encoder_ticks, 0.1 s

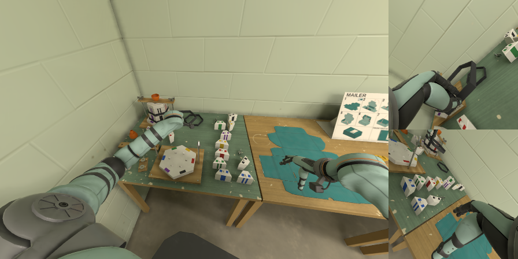R joints 39 55 -33 118 78 -85 50, 472 -184 203, 0 0 -100, 87 50 0, 81, tips 13 -10 103, 18 89 104, 3 90 105. L joints 33 41 -19 95 32 -87 79, 601 346 185, 28 13 -95, -87 -40 -31, 1, tips 12 -32 104, 18 -45 106, 3 -46 105. Torso joints 302. Base. Head 24 38. Camera 108 35 658, 67 32 -67, 40 -92 -3
2496,2677,1670,3388,2931,1079,2622,81,13,-10,103,18,89,104,3,90,105,2427,2515,1833,3134,2408,1059,2941,1,12,-32,104,18,-45,106,3,-46,105,302,0,0,2048,2318,2485

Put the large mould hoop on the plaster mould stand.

2494,2677,1670,3388,2929,1081,2622,81,13,-10,103,18,89,104,3,90,105,2372,2460,1861,3271,2398,865,3047,0,14,-46,99,17,-35,101,3,-42,103,303,0,0,2048,2318,2485
